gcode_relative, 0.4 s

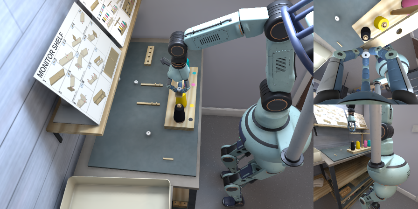R 387 -25 1138, 0 0 -100, -94 -35 0, 16, tips 0 -16 146, 14 8 145, -14 8 146. Base. Camera 366 767 2053, 10 -61 -79, -100 -7 -8

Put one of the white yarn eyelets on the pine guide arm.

G91 G1 X-0.2 Y-0.1 Z-4.6 A0.0 B0.0 C0.0 S1.7
M100 (thumb) 0.0 -1.4 0.8
M100 (index) 1.7 0.7 0.8
M100 (middle) -1.9 1.0 1.7
